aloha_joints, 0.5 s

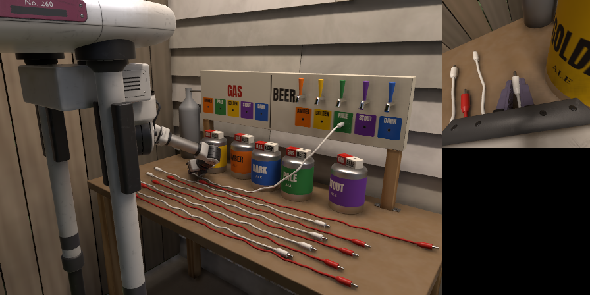R joints -63 85 116 87 149 84 -116, 783 374 15, 22 80 -56, 96 -28 -2, 14. Torso joints 644. Base. Camera -215 -724 539, 71 65 -27, 67 -74 -1
[-1.107, 1.487, 2.020, 1.524, 2.603, 1.464, -2.019, 0.13, 0.644, 0.000, 0.000, 0.000]

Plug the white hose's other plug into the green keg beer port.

[-1.182, 1.574, 1.841, 1.677, 2.329, 1.538, -1.893, 0.00, 0.644, 0.000, 0.000, 0.000]
